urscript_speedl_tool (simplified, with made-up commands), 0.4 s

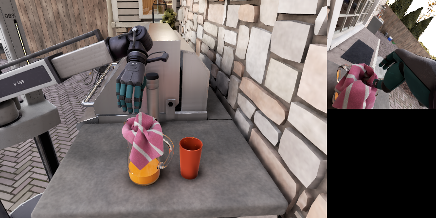R -84 278 553, -5 98 -21, -11 -21 -97, 41, tips 15 20 122, 21 76 123, 4 76 123, -13 76 119, -28 78 107. Camera 564, 0 46 89, 100 1 0

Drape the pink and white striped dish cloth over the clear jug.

speedl(in_tool([0.004, -0.057, -0.165, 0.17, 0.32, -0.26]), a=5)
rq_move(64)
set_thumb([0.000, -0.024, 0.000])
set_index([0.000, 0.023, -0.001])
set_middle([0.000, 0.023, 0.000])
set_ring([0.000, 0.023, 0.000])
set_little([-0.002, 0.023, -0.006])
